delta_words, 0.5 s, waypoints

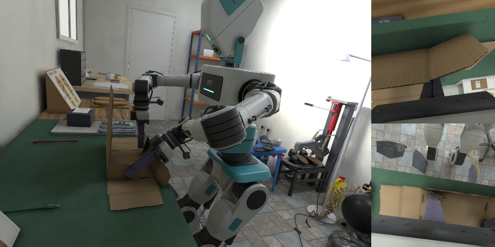R -156 379 890, 5 100 2, 34 1 -94, 0. L -150 391 668, -72 65 -26, 35 0 -94, 2. Base. Camera 422, 3 27 96, 99 -12 0

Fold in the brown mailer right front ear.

R left 26 away 22 tipaway 0 open 1 L right 1 down 13 away 1 tipaway 1 tipright 2 open 1
